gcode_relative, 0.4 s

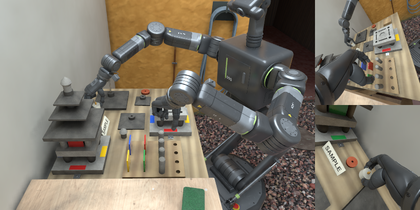R 702 -282 53, 1 0 -100, 100 7 1, 31, tips 15 23 124, 24 69 125, 6 69 125, -9 40 57, -21 40 52. L 536 146 196, 0 0 -100, -2 100 0, 48, tips 15 -15 124, 24 -79 126, 6 -78 126, -10 -40 66, -21 -39 59. Base. Camera 857 695 700, -37 -74 -56, -89 45 0

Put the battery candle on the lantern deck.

T1 G91 G1 X-64.8 Y47.6 Z48.2 A0.2 B0.3 C0.0 S16.2
T1 M100 (ring) -0.5 2.3 -1.3
T1 M100 (little) -0.6 1.6 -1.2
T2 G91 G1 X0.0 Y0.0 Z0.0 A0.0 B0.0 C0.0 S47.5
